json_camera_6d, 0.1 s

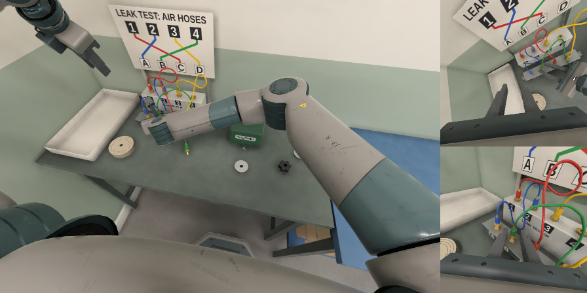R -257 -135 721, -35 -35 87, 91 -33 24, 34. L -365 -240 506, -14 10 98, 84 53 7, 34. Camera 1396, 0 -58 -82
{"right": {"position": [-0.257, -0.135, 0.721], "rotation": [-0.205, -0.878, -0.432, 0.914, -0.330, 0.237], "gripper": 0.034}, "left": {"position": [-0.365, -0.240, 0.506], "rotation": [0.516, -0.841, 0.161, 0.845, 0.531, 0.067], "gripper": 0.034}}

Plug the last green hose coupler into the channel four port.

{"right": {"position": [-0.257, -0.136, 0.716], "rotation": [-0.208, -0.881, -0.426, 0.914, -0.330, 0.237], "gripper": 0.034}, "left": {"position": [-0.364, -0.240, 0.504], "rotation": [0.517, -0.841, 0.160, 0.844, 0.532, 0.068], "gripper": 0.034}}
